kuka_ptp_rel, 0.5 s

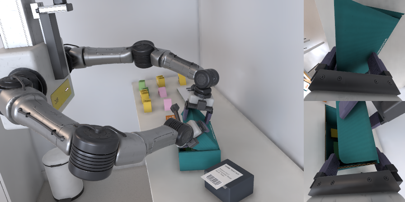R joints 78 44 -100 98 -88 15 -60, 589 -102 143, 41 74 -53, 81 -2 59, 90. L joints 90 1 -109 49 114 -88 -47, 610 8 159, -27 1 -96, 96 -3 -27, 80. Torso joints 346. Base. Camera 494 -984 657, -5 92 -38, 100 1 -10

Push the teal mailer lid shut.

R: PTP_REL {A1 3.89, A2 8.68, A3 -1.96, A4 5.51, A5 -2.23, A6 3.71, A7 -2.99}
R: GRIP(83.7)
L: PTP_REL {A1 0.58, A2 1.16, A3 -0.49, A4 3.59, A5 -1.90, A6 3.46, A7 2.43}
L: GRIP(79.6)
SET_torso({t1 1.0})
